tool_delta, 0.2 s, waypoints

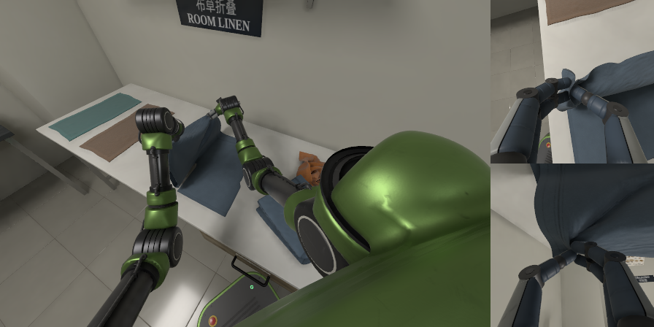R -186 562 823, -68 64 36, -47 0 -88, 0, tips 0 -3 140, 12 7 144, -12 9 145. L -324 483 513, -55 79 29, 66 19 72, 0, tips 0 7 141, 12 -9 145, -12 -8 144. Base. Head -35 50. Camera 1549, 0 77 64, 100 0 0

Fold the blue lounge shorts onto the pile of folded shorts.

R500500500t500517490i500484492m500481491 L500500500500500500501t500480489i500519491m500517492 B500500500
